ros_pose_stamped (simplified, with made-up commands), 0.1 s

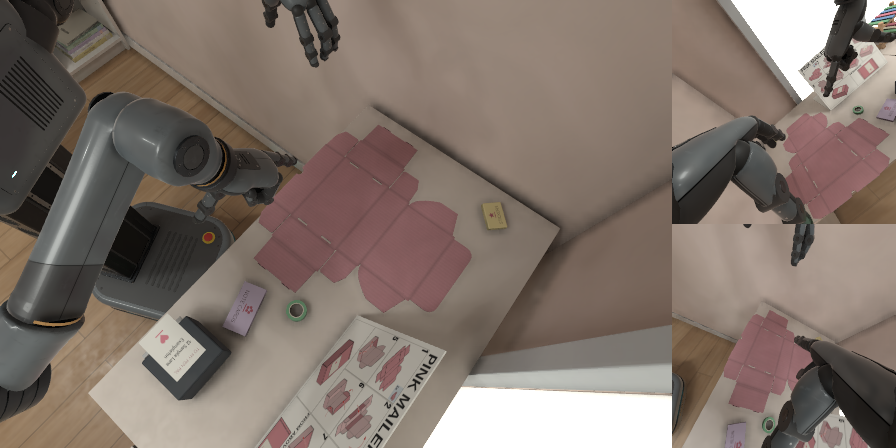R 525 -27 332, -17 -20 -96, 62 74 -26, 96, tips 15 -30 113, 33 144 95, 6 40 65, -13 38 59. L 523 259 392, 0 0 -100, -88 47 0, 96, tips 17 13 122, 29 -106 123, 6 -107 125, -18 -107 121. Base. Camera 726 -252 878, -9 37 -92, 97 25 1
right_pose: {position: {x: 0.5251, y: -0.0271, z: 0.3324}, orientation: {x: -0.336, y: -0.932, z: 0.124, w: 0.047}}
right_gripper: {position: 0.0960}
right_thumb: {thumb_x: 0.0151, thumb_y: -0.0302, thumb_z: 0.1132}
right_index: {index_x: 0.0335, index_y: 0.1440, index_z: 0.0953}
right_middle: {middle_x: 0.0056, middle_y: 0.0402, middle_z: 0.0646}
right_ring: {ring_x: -0.0130, ring_y: 0.0377, ring_z: 0.0591}
left_pose: {position: {x: 0.5235, y: 0.2591, z: 0.3924}, orientation: {x: -0.515, y: 0.857, z: 0.002, w: 0.001}}
left_gripper: {position: 0.0960}
left_thumb: {thumb_x: 0.0169, thumb_y: 0.0127, thumb_z: 0.1219}
left_index: {index_x: 0.0291, index_y: -0.1060, index_z: 0.1235}
left_middle: {middle_x: 0.0056, middle_y: -0.1070, middle_z: 0.1246}
left_ring: {ring_x: -0.0180, ring_y: -0.1070, ring_z: 0.1210}
base: {forward: 0.0000, left: 0.0000, turn_left: 0.000}

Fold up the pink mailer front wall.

right_pose: {position: {x: 0.5252, y: -0.0311, z: 0.3322}, orientation: {x: -0.341, y: -0.931, z: 0.124, w: 0.048}}
right_thumb: {thumb_x: 0.0145, thumb_y: -0.0309, thumb_z: 0.1136}
right_index: {index_x: 0.0340, index_y: 0.1451, index_z: 0.0930}
right_middle: {middle_x: 0.0056, middle_y: 0.0397, middle_z: 0.0651}
right_ring: {ring_x: -0.0126, ring_y: 0.0372, ring_z: 0.0598}
left_pose: {position: {x: 0.5260, y: 0.2523, z: 0.3922}, orientation: {x: -0.511, y: 0.860, z: 0.000, w: 0.003}}
base: {forward: 0.0003, left: 0.0000, turn_left: 0.007}
